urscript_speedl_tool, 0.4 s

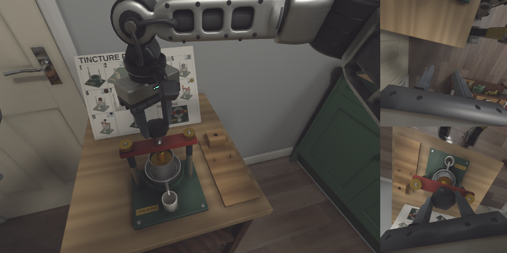R -74 275 301, 0 100 0, -71 0 -71, 51. L -360 300 162, 0 100 0, 26 0 -97, 44. Base. Camera 1317, 0 68 73, 100 0 0

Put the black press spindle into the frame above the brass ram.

speedl(in_tool([0.000, 0.001, 0.013, 0.00, 0.00, 0.00]), a=5) # right
rq_move(156) # right
speedl(in_tool([0.000, 0.000, 0.000, 0.00, 0.00, 0.00]), a=5) # left
rq_move(153) # left
set_base([0.000, 0.000, 0.000])
